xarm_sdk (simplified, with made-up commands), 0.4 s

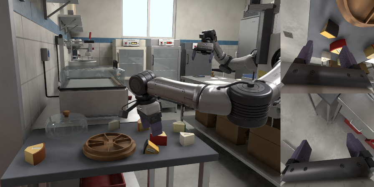R 375 -273 1206, 20 54 -82, 98 -17 12, 94. L 534 401 975, -16 -14 -98, 63 -77 1, 70. Base. Camera 376 1124 1249, 27 -94 -20, -96 -27 1
right.set_servo_cartesian([375.1, -272.6, 1206.2, 171.6, -34.1, 84.8])
right.set_gripper_position(850)
left.set_servo_cartesian([534.1, 401.2, 974.5, 179.5, 12.6, 39.1])
left.set_gripper_position(629)
base.move(0.0, 0.0, 0.0)

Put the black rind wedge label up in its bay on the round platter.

right.set_servo_cartesian([375.0, -272.7, 1206.3, 171.6, -34.1, 84.8])
left.set_servo_cartesian([533.6, 402.0, 975.3, 179.5, 24.6, 76.5])
base.move(0.0, -0.1, 0.0)
